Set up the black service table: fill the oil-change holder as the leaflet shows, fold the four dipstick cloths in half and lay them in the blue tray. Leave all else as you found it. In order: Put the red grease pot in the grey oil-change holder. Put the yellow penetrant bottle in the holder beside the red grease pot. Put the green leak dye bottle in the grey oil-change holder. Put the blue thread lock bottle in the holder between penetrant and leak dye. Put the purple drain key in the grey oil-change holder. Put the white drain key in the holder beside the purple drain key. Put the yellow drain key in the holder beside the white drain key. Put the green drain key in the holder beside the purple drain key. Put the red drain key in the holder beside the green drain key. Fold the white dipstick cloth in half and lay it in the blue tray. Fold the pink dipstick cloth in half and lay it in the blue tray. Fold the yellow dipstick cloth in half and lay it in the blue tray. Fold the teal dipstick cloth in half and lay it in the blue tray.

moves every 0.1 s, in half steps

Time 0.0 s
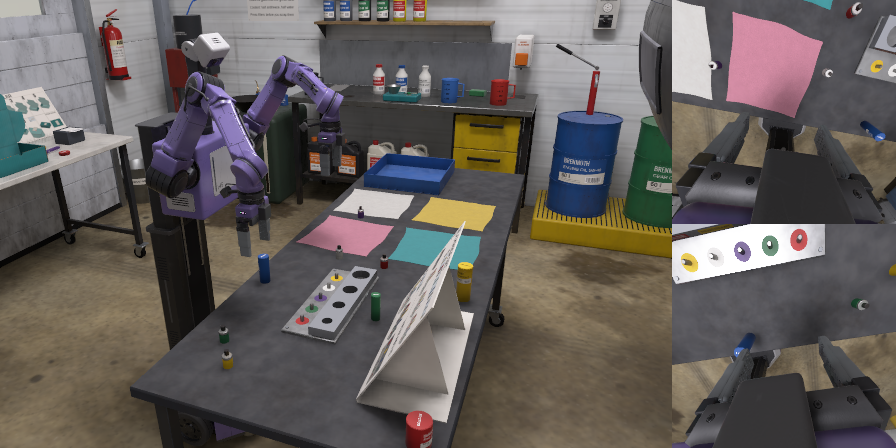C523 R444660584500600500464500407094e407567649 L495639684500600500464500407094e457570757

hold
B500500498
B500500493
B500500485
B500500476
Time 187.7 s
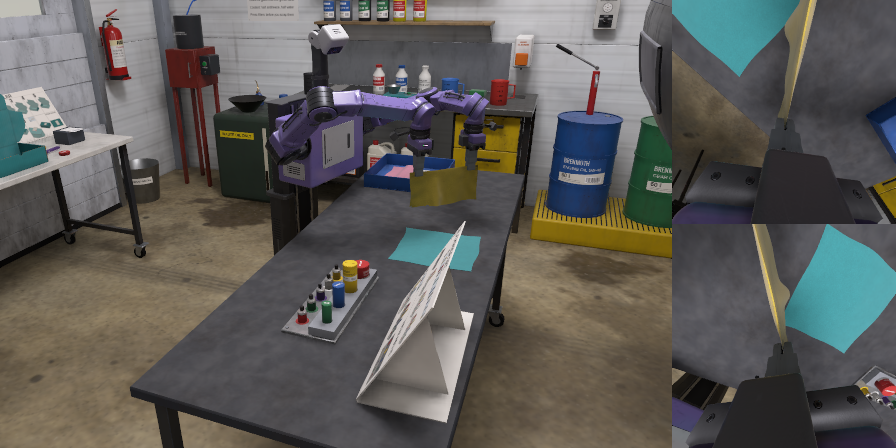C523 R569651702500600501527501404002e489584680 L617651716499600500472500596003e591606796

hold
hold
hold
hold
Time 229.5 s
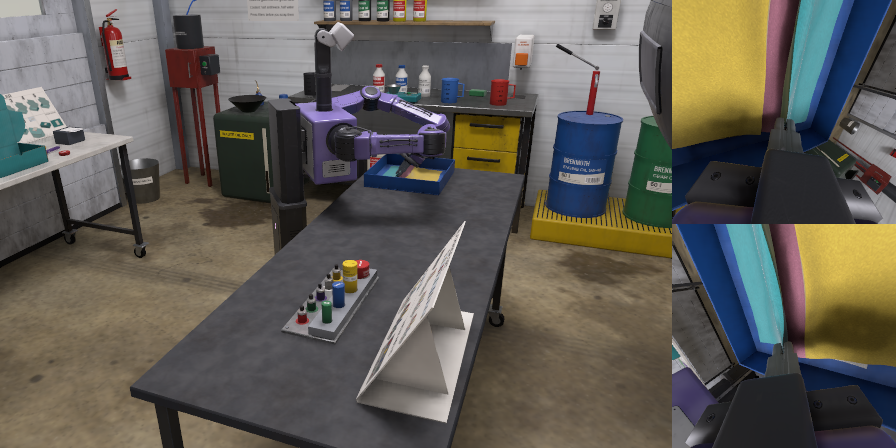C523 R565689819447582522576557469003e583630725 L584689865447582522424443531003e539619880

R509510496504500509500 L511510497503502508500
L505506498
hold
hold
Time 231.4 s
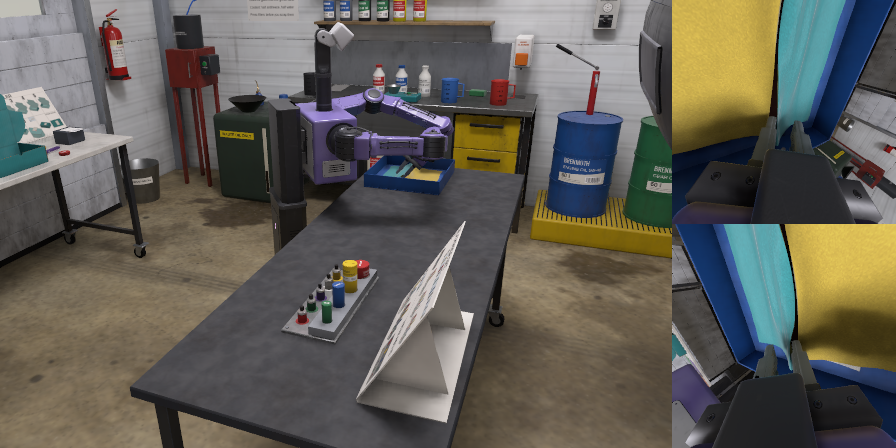C523 R567689818445580523574560470024e583631724 L586689865444580523426440530024e541621876

R508464497490500484504 L508462497493500483504e481478533
R508454497490500479500 L509454496491500478500
R508448497491500475505 L508448497489500474505
R505444498490500472500 L505444498488500471500
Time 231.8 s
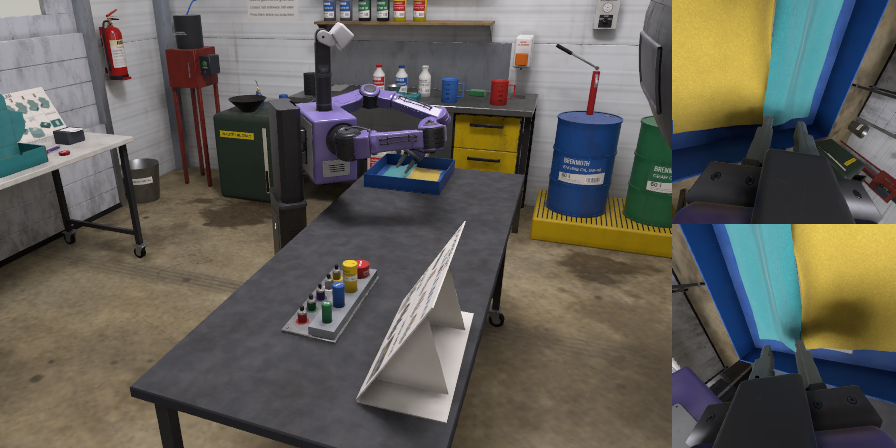C523 R569682818454587519580549467032e583624725 L588682864454587519419451533032e537617882

R504442497489500469505e491436513 L503440499488500471505
R501440498487500468500e488434519 L501438498487500468500
R500438500485500468505e485434519 L500438500487500468506
R500438500485500468500 L500438500486500466500
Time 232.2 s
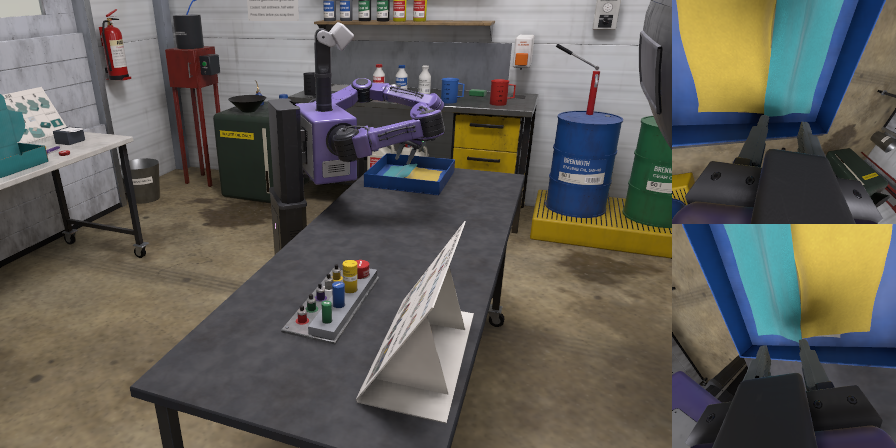C523 R569673817470595512588532464042e581613727 L588672864471595512412468536043e530611891

R499438502485500468504 L500438500487500468504
R500442500489500469500 L500442500489500469500
R498450499489498474500 L498450499489500474500
R498464499492500480500 L498462499492500480500
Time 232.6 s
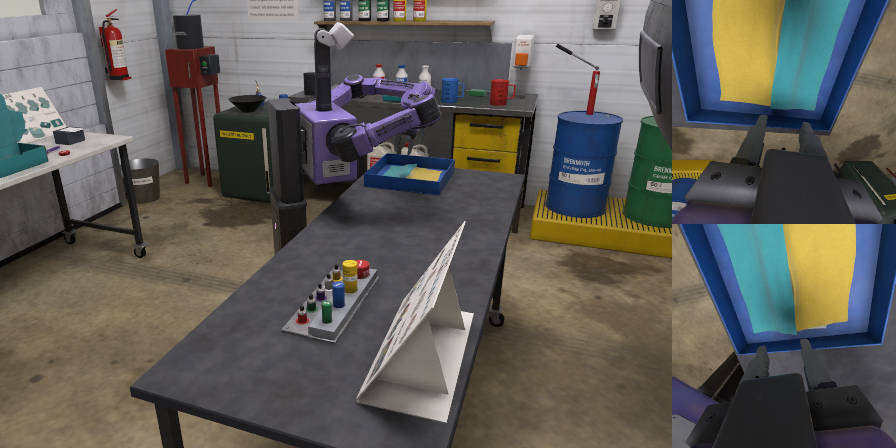C523 R569664818485599506591516462046e578602730 L588664864485599507409484537047e521608898

R500476500493500487500 L501476498493500487500
hold
hold
L500498500
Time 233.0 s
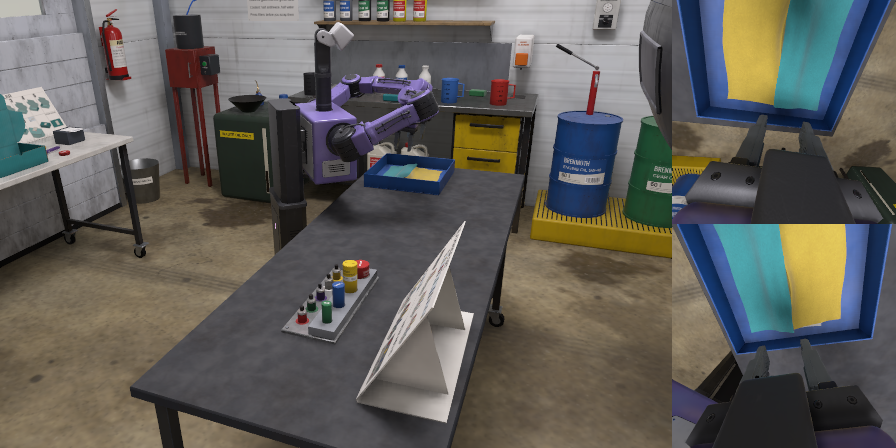C523 R569661818491600503592510462046e576598732 L588661864491600504408490538047e519608900

hold
hold
R496492495501498498505 L493494496500498500504e498504504
R491484491502496496516 L486486493499496497515
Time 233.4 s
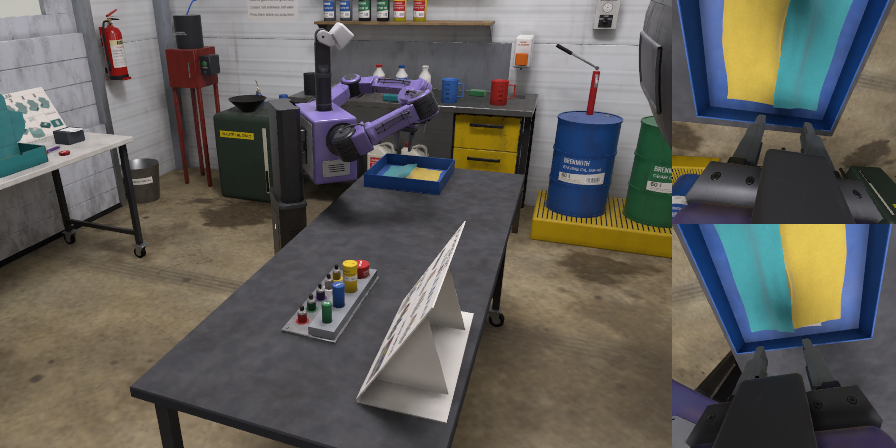C523 R569661818491600503592510462051e576598732 L588661864491600504408490537051e518608900

R482466479500492496500e493484478 L471470483499494497500
R473452470498490495510e487476473 L458454476498490495511
R466442462497488492500e483470468 L448442471499488493500
R465438459497488492511 L444438469497488492510
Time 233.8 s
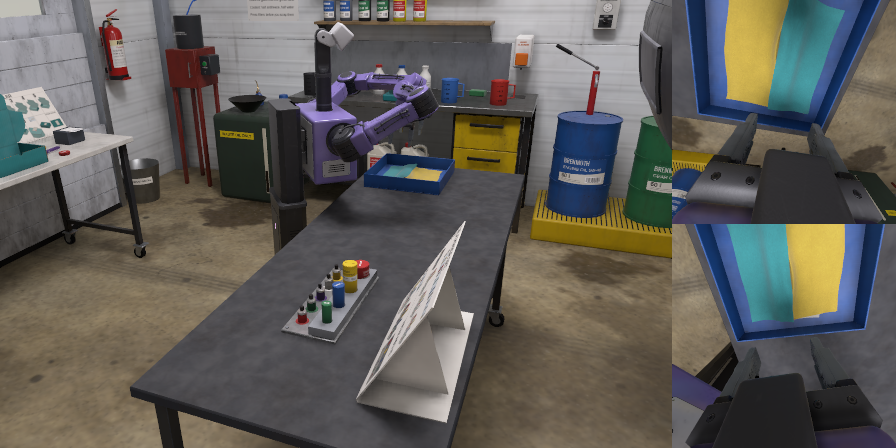C523 R565654813494600503594506467082e574594728 L581654860494600503406494532083e514605902

R464438461497486492500 L442438468497488492500
R466440462497486494508 L445440467497488494508
R468444466497488494500 L449444469497488494500
R472450467498490495503 L453450473498488495503
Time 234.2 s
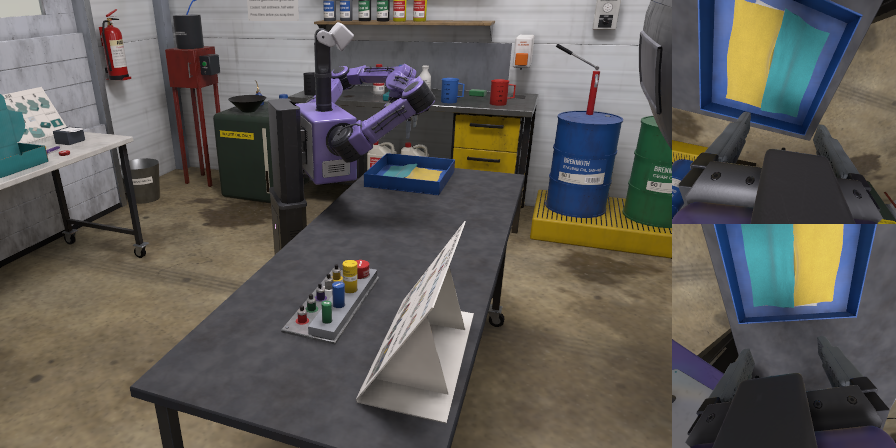C523 R560645807498600501596502474091e570588723 L574645855498600501404498527091e507600904

R479462476497492496500 L464460479
R486472484499494497500 L474472484498494499500
R493486492
R497494496
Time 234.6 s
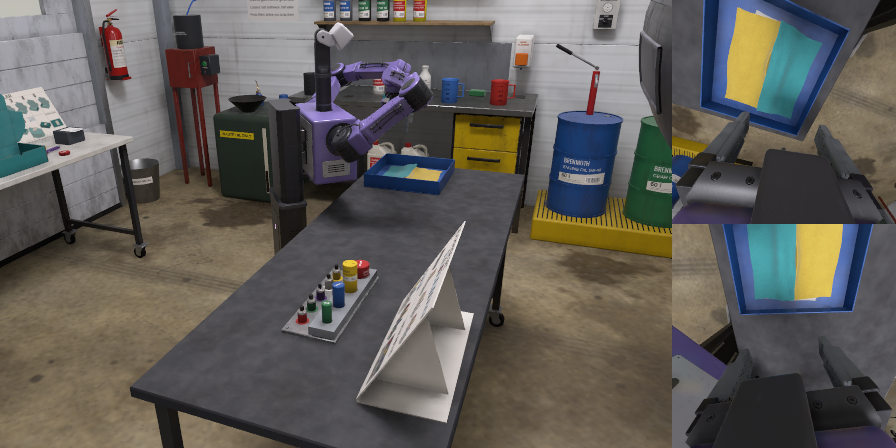C523 R557639804500600501597500477094e567585720 L568640852500600500403500523094e503596904

hold
hold
hold
hold
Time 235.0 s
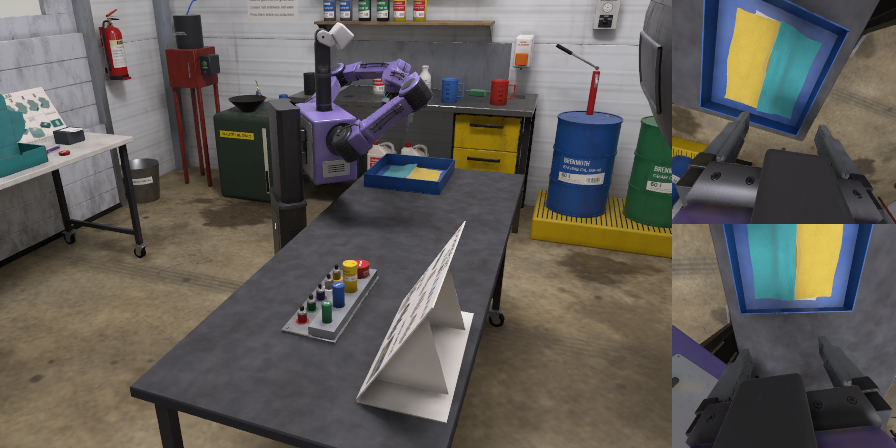C523 R557639804500600501597500478094e567585720 L568640852500600500403500523094e503596904

hold
hold
hold
hold
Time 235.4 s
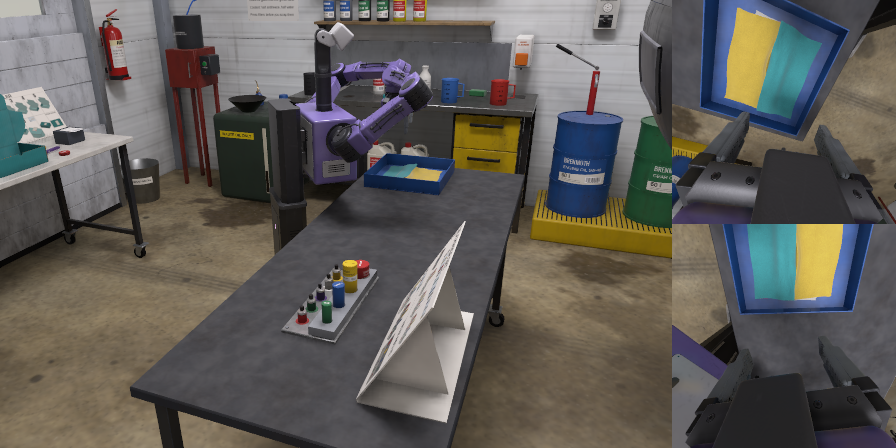C523 R557639804500600501597500477094e567585720 L568640853500600500403500523094e503596904

done
